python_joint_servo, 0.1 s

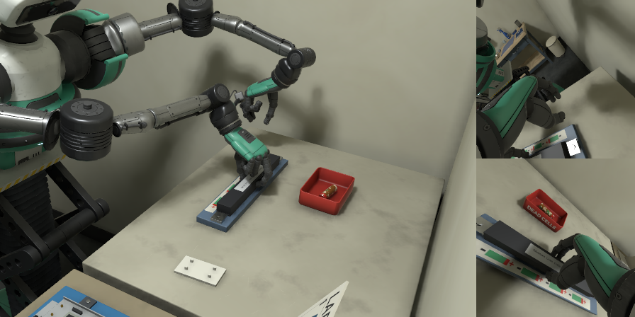R joints 92 -23 -91 56 -137 82 -97, 522 249 39, 3 -1 -100, 100 0 3, 30, tips 15 23 124, 24 67 126, 6 67 125, -10 43 55, -22 42 51. L joints 131 59 -132 75 117 -115 -169, 441 446 108, 0 -1 -100, 100 2 0, 29, tips 15 -25 125, 24 -68 125, 7 -69 126, -9 -40 66, -22 -39 59. Torso joints 194. Base. Camera 927 -680 651, -38 79 -48, 88 46 6
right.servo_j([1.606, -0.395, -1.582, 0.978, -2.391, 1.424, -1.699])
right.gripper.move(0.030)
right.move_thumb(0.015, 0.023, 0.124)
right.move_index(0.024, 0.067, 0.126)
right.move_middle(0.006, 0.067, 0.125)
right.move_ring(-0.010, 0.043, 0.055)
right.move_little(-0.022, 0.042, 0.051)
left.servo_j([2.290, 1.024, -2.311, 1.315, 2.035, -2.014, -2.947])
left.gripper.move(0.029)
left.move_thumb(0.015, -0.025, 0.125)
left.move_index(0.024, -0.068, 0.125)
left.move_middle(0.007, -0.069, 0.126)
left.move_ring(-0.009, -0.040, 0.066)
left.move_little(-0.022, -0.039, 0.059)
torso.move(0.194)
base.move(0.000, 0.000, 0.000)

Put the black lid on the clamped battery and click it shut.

right.servo_j([1.611, -0.392, -1.581, 0.984, -2.393, 1.428, -1.696])
right.gripper.move(0.015)
right.move_thumb(0.016, 0.042, 0.119)
right.move_index(0.023, 0.058, 0.123)
right.move_middle(0.006, 0.058, 0.121)
right.move_ring(-0.011, 0.044, 0.055)
left.servo_j([2.289, 1.025, -2.311, 1.318, 2.035, -2.014, -2.945])
left.move_little(-0.021, -0.039, 0.059)
